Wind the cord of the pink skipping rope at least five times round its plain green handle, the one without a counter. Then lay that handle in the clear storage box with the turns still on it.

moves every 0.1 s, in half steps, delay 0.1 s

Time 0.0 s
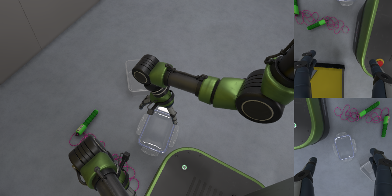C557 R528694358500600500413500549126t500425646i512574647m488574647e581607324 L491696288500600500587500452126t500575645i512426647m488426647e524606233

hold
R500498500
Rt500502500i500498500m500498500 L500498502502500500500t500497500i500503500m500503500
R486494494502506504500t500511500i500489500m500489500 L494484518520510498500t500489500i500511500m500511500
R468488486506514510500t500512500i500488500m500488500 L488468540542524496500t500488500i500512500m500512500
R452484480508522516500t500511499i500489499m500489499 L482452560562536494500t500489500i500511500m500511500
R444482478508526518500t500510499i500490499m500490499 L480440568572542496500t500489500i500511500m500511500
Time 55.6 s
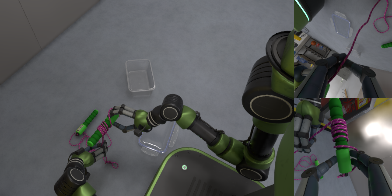C557 R484691349403520515488409541026t500480644i512522647m488523646e609686309 L474720333558547567419544539000t500503642i512500645m488500645e521691233

Lt500510502i500488501m500488501
Lt500516503i500482502m500482502
hold
hold
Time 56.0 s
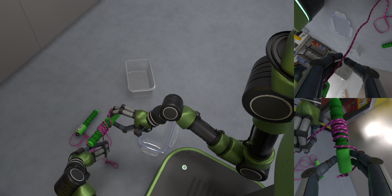C557 R484691349403520515488409541026t500480644i512522647m488523646e609686309 L474720333558547567419544539016t500517645i512484647m488484647e521691233

hold
hold
L498500494t500507501i500493500m500493500
L492500482t500510501i500490500m500490500
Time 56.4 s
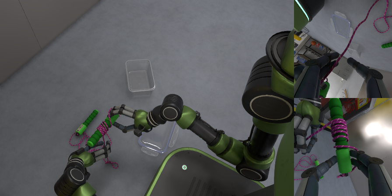C557 R484691349403520515488409541026t500480644i512522647m488523646e609686309 L473720333558547567419544539026t500522646i512479647m488479647e521691233

R498500508498504500500 L480500462t500509500
R494504528492512498500 L466498438
R486510558482524496500 L464498432
R478516592470540494500 L474498450
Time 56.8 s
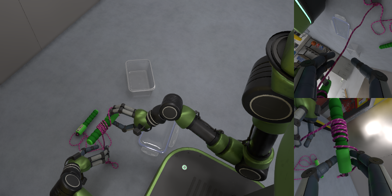C557 R483692352404521519489411544026t500480644i512522647m488523646e607687309 L469720326558547567419544539040t500529646i512472647m488472647e522691232

R472522620462552492500
R474530640456560492500
R480534648452564492500
R490540652450566492500
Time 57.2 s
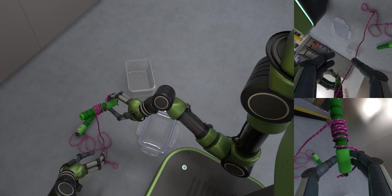C557 R479696373414531540502423564026t500480644i512522647m488523646e595690314 L468720323558547567419544539040t500529645i512472647m488472647e522691231

R498544650450568492500
R506548648450568492500
R514552644450568494500
R522556640450568494500
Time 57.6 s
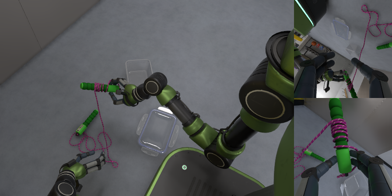C557 R480704397433548557525443578026t500480644i512522647m488523646e583691323 L468720323558547567419544539040t500529645i512472647m488472647e522691231

R528558636450568496500
R536562632450568496500
R542566626450568498500
R548570620450568498500
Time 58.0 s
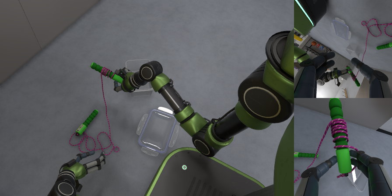C557 R486716420459568561556466575026t500480644i512522647m488523646e573690333 L468720323558547567419544539040t500529645i512472647m488472647e522691231

R552574614452570500500
R558576608452568500500
R562576602452568502500
R566576596452568504500
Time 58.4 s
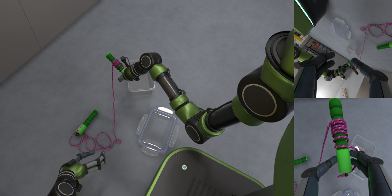C557 R496729437480583552581484556026t500480644i512522647m488523646e568687345 L468720323558547567419544539040t500529645i512472647m488472647e522691231

R566574590452568504500
R568572584452568504500
R564564572456562504500
R554550556464550504500
